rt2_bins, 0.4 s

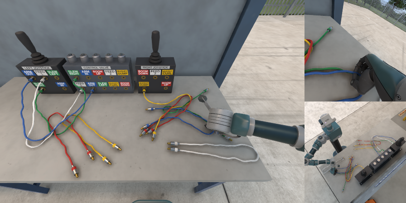R 453 -293 1, 21 12 -97, 41 -91 -2, 0, tips 18 37 107, 19 53 109, 6 45 63, -10 43 56, -22 42 51. Base. Head 0 47. Camera 132 -5 523, 68 0 -73, 0 -100 0

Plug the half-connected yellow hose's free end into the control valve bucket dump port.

0 128 128 128 128 128 128 129 125 96 138 124 164 139 128 127 136 128 127 135 128 127 132 128 128 128 128 128
